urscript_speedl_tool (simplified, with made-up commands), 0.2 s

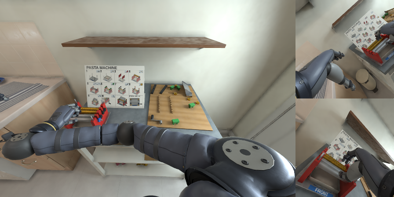R -368 387 344, 7 80 60, 2 -60 80, 33, tips 15 23 124, 24 71 125, 6 70 125, -10 40 66, -21 40 59. L -621 284 275, 11 93 36, -27 38 -89, 96, tips 15 12 123, 21 -106 124, 4 -106 125, -13 -107 122, -28 -104 102. Base. Head -33 39. Camera 520, 0 63 78, 100 0 0

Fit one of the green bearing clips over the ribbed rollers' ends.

right: speedl(in_tool([-0.082, 0.091, -0.044, 0.28, 0.11, -0.10]), a=5)
right: rq_move(169)
right: set_thumb([0.000, 0.000, 0.000])
right: set_index([0.000, 0.000, 0.000])
right: set_middle([0.000, 0.000, 0.000])
right: set_ring([0.000, 0.000, 0.000])
right: set_little([0.000, 0.000, 0.000])
left: speedl(in_tool([0.000, 0.000, 0.000, 0.00, 0.00, 0.00]), a=5)
left: rq_move(0)
left: set_thumb([0.000, 0.000, 0.000])
left: set_index([0.000, 0.000, 0.000])
left: set_middle([0.000, 0.000, 0.000])
left: set_ring([0.000, 0.000, 0.000])
left: set_little([0.000, 0.000, 0.000])
set_base([0.000, 0.000, 0.00])
set_head([0.00, 0.00])
